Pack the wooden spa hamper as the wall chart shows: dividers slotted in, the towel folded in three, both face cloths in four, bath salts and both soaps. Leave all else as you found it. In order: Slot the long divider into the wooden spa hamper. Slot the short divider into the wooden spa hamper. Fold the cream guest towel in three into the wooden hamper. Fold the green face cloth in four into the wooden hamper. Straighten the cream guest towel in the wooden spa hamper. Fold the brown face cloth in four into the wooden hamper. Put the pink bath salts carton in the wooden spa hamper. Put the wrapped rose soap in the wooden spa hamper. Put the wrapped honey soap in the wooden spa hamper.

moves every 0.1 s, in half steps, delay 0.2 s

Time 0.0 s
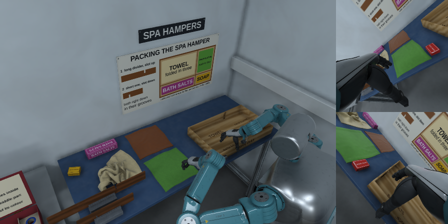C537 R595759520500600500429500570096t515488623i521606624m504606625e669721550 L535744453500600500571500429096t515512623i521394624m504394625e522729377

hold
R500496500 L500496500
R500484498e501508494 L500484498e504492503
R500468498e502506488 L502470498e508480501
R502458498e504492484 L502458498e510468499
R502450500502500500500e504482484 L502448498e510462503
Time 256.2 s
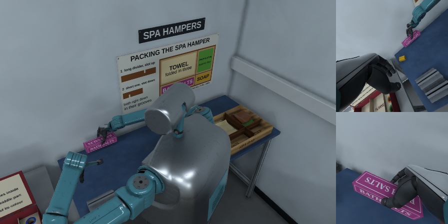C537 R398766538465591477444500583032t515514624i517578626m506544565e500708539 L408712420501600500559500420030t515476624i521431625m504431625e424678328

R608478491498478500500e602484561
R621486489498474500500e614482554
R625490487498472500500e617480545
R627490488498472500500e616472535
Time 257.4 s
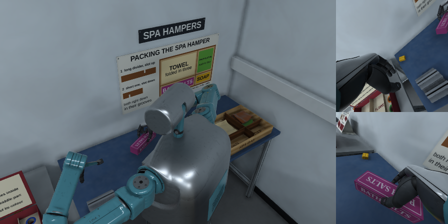C537 R471757529481591462410500543032t516514624i514578625m506544563e568689553 L408712420501600500559500420030t515476624i521431625m504431625e424678328

R535512497t501524496
R516508498498496498500i502476495
Rt501525495i502475494
Rt502527494i503474494
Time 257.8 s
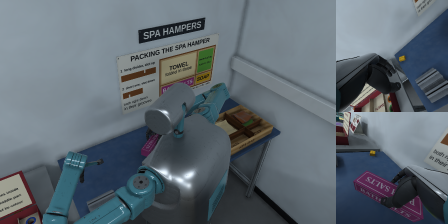C537 R480760528484591461407500537032t516514625i515577625m506544563e575686550 L408712420501600500559500420030t515476624i521431625m504431625e424678328

hold
hold
Rt502527494 B499497497
B495490487
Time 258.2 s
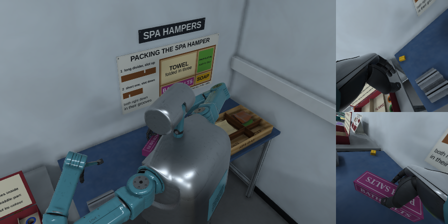C537 R480760528485591461407500537032t516514624i515578625m506544563e575686550 L408712420501600500559500420030t515476624i521431625m504431625e423678328

B490479474
B485469461
B481460449
B477453440
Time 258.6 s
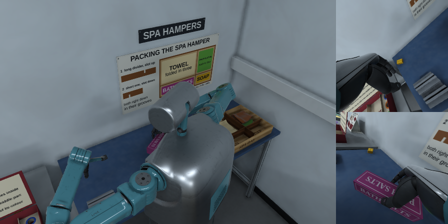C537 R495760536482591462410500544032t516514624i515578625m506544563e592686551 L415713433501600500553500415030t515476624i521431625m504431625e424678341

B473448433
B471446429
Rt501526495 B471445428
B472446429
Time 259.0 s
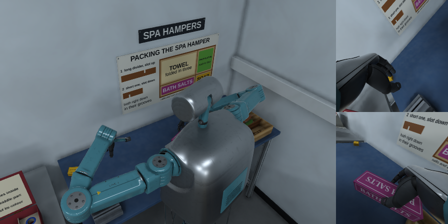C537 R541760551474591466421500561032t516514624i515578625m506544563e638686546 L442712466501600499535499406030t515476624i521431625m504431625e432678374

B473448433
B476453439
Rt503525495i503475494 B480460448
B485469459
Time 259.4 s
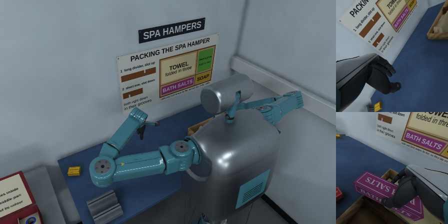C537 R590760556468591472435500576032t515514624i515578625m506544563e684686531 L475712494500600499515499401030t515476624i521431625m504431625e446678405

B490479472
B495489485
hold
hold
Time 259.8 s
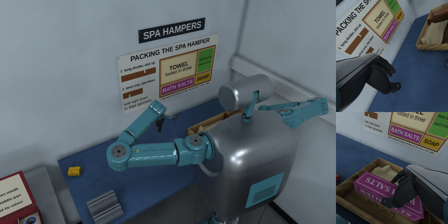C537 R611760555465590475442500582032t515514624i515578625m506544563e701686522 L491712503500600499506499400030t515476624i521431625m504431625e453678417

hold
hold
hold
hold
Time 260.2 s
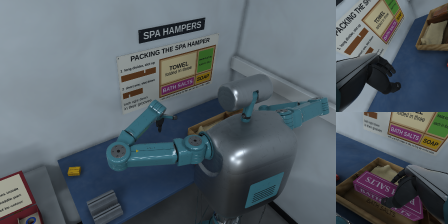C537 R610760555466591475442500582032t515514624i515578625m506544563e702686521 L491712503500600500506499400030t515476624i521431625m504431625e454678418

hold
R501506496
R503514492500502500500
R503528490
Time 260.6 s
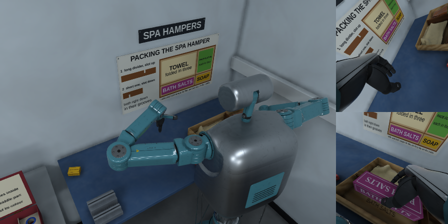C537 R611761554466591475442500582032t515514624i515578625m506544563e702686521 L491712503500600500506500400030t515476624i521431625m504431625e454678418

R501540490500502500500
R501548492
R501552496
R500548498
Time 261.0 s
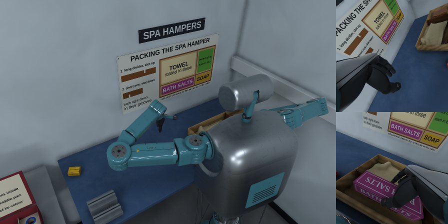C537 R611769553465591476443500582032t515514624i515578625m506544563e701689523 L491712503500600500506500400030t515476624i521431625m504431625e454678418

R500542500
R500532500
R500522500
R500514500
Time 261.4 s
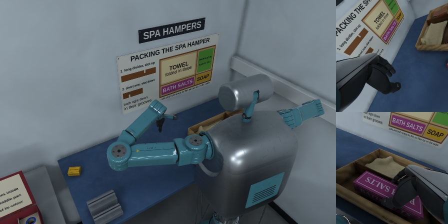C537 R611779552465591476443500582032t515514624i515578625m506544563e698694525 L491712503500600500506499400030t515476624i521431625m504431625e454678418

R500512500t502520497i502480496
Rt500507499i500493499
Rt500499500i500501500
R502502498t500498500i500501500
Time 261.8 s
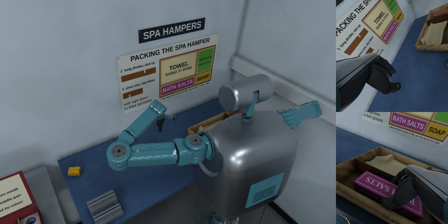C537 R611781553465591476443500582033t515514624i515578626m506544563e698695526 L491712503500600500506500400030t515476624i521431625m504431625e454678418

Rt500497500i501502500
Rt500496500i501503500
Rt499492499i500506499m500500502
Ri500507499m500499506
Ri499508499m500498507
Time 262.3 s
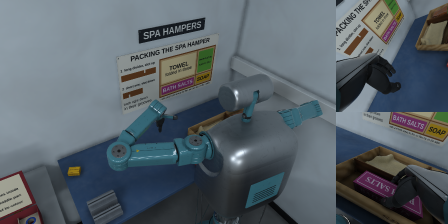C537 R611781553465591476443500582033t516514625i516579626m506544563e698695526 L491712503500600500506499400030t515476624i521431625m504431625e454678418

Rt499491499i499509499m500499507
Rt499490499i499510499m500500505
Rt500489499i500511499
Rt500488499i500512499m500501502
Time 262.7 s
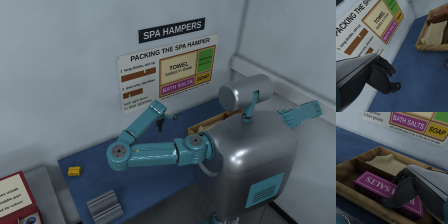C537 R611781553465591476443501582032t515514625i515580626m506543572e698695526 L491712503500600500506500400030t515476624i521431625m504431625e454678418

Rt500486498i500513498
Rt499485498i500513498
Rt499483498i500514498
Rt499482498i500515498
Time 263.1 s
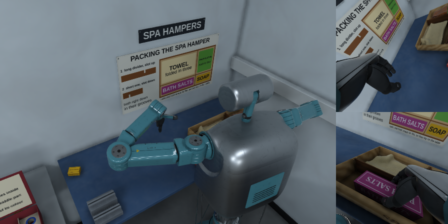C537 R611781553466591476443501582031t516516625i515580626m506544574e698695526 L491712503500600500506500400030t515476624i521431625m504431625e454678418

Rt499480498i500516498
Rt499479497i500517497
R502498498t499478496i500518497
R502492498t499477496i500519497
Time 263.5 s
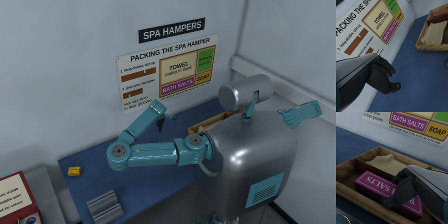C537 R611781553466591475443501582031t515516625i515580626m506544574e698695526 L491712503500600500506500400030t515476624i521431625m504431625e454678418

R502476498t499476496i500520497
R502458500t499477497i500509499
R502446502t499496500i500498500m500500499
R500440500t500511501i501484500m500500497
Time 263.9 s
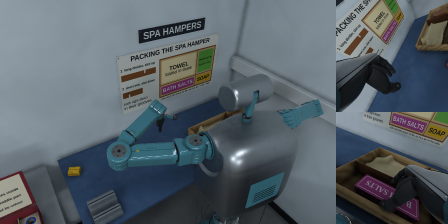C537 R611776552466591476443501582046t516505624i515587625m506544574e699693525 L491712503500600500506500400030t515476624i521431625m504431625e454678418

R500446500t501527500i502474497
R500460500t501526498i502477496m500500497
R500478500t500495500i499513501m500500503
hold
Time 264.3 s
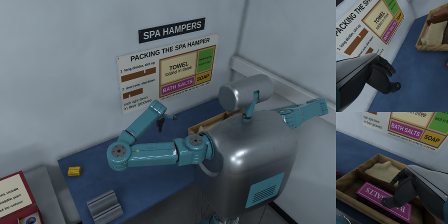C537 R611765552465591476444500583015t516523624i517563622m506544571e702688522 L491712503500600500506500400030t515476624i521431625m504431625e454678418

Rm500500502
Rm500500501
hold
hold
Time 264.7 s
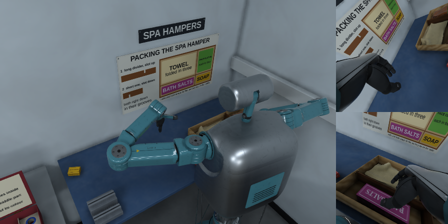C537 R611764552465591476444500583039t515510624i515584625m506544574e702687521 L491712503500600500506500400030t515476624i521431625m504431625e454678418

R487500504502496498500t500499500i500501500
R472498510502490498500t500497500i500503500
R445496518505480497500i500503500
R422496525509472493500e444522567
R399494532511464491500
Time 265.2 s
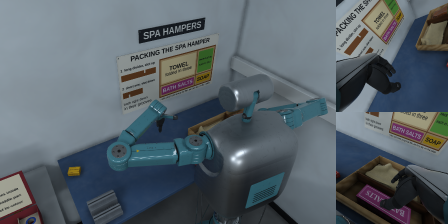C537 R607764554467591475439500580042t515508624i515586625m506544574e698690526 L491712503500600500506500400030t515476624i521431625m504431625e454678418

R384492536511458491500
R378494537511454491500
R380494534513454492500
R391494517515454492500
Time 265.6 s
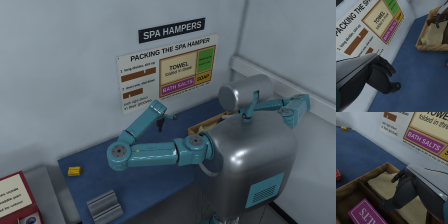C537 R585763561480595475420499559044t515507624i515587625m506544574e678694545 L491712503500600500506500400030t515476624i521431625m504431625e454678418

R408496493515456494500
R435502457515456496500e432498521
R458506423514458498500e456496512
R478508396514458500500
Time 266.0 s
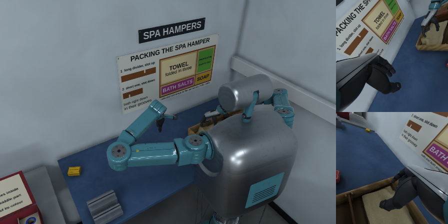C537 R564762563493598480404500529044t515507624i515587625m506544574e657694554 L491712503500600499506499400030t515476624i521431625m504431625e454678418

R489510379514458502500
R494510374514458502500
R494512374514458500500
R494516382512462500500
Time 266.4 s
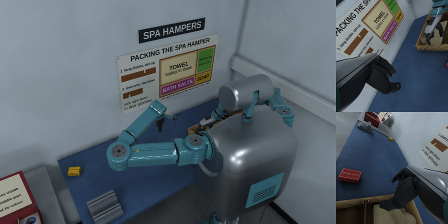C537 R560764541498599490400498498044t515507624i515587625m506544574e652696555 L491712503500600499506499400030t515476624i521431625m504431625e454678418

R493522394510466499500
R487530417508474501500e450532495
R482540441504484501500e454532494
R481544463502492500500
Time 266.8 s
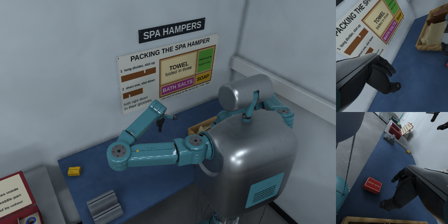C537 R558768517500600499404500471044t515507624i515587625m506544574e643702554 L491712503500600500506499400030t515476624i521431625m504431625e454678418

R483542479
R488530488
R493518495
R496508499
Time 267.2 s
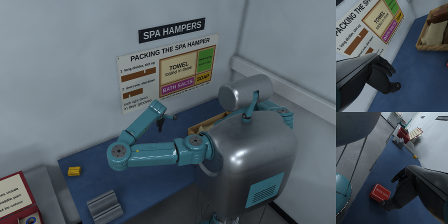C537 R554777510500600500406500466044t515507624i515587625m506544574e637709552 L491712503500600500506500400030t515476624i521431625m504431625e454678418

hold
hold
hold
R502506502500496500500
R503514507500490500500
